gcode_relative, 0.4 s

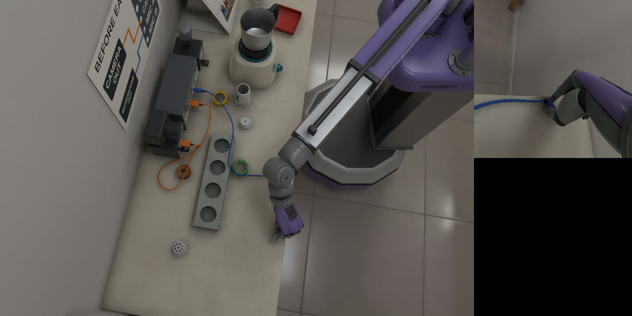R 484 621 14, 28 24 -93, -65 76 0, 0, tips 13 37 122, 16 59 122, 7 32 75, -8 28 67, -17 30 58. Base. Camera 639 785 1169, -2 -32 -95, -100 1 2

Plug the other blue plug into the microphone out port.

G91 G1 X16.6 Y-8.0 Z45.3 A2.5 B-0.7 C-1.4 S0.0
M100 (thumb) -1.0 -7.8 3.2
M100 (index) -1.1 9.5 2.7
M100 (middle) 0.0 -0.1 -2.4
M100 (ring) 0.1 0.0 -2.1
M100 (little) 0.6 1.0 -0.4
